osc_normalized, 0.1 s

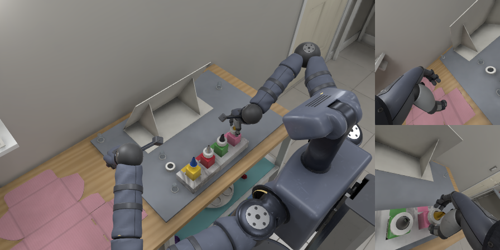R 432 -147 991, 0 -1 -100, 82 -58 0, 44, tips 15 17 124, 24 77 125, 6 76 125, -10 43 56, -22 42 51. L 494 349 1113, 1 0 -100, -100 10 -1, 48, tips 15 -15 125, 24 -78 126, 6 -78 125, -10 -41 66, -21 -39 59. Base. Camera -85 600 1985, 50 -45 -74, -67 -74 1

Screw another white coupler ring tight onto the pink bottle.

[0.000, 0.001, -0.002, 0.007, 0.003, 0.313, 0.05, 0.000, 0.000, 0.000, 0.000, 0.000, 0.000, 0.000, 0.000, 0.000, 0.005, -0.009, 0.015, -0.003, -0.003, 0.011, 0.000, 0.000, 0.000, 0.000, 0.000, 0.000, 0.01, 0.000, 0.000, 0.000, 0.000, 0.000, 0.000, 0.000, 0.000, 0.000, 0.000, 0.000, 0.000, 0.000, 0.000, 0.000, 0.000, 0.000, 0.000]
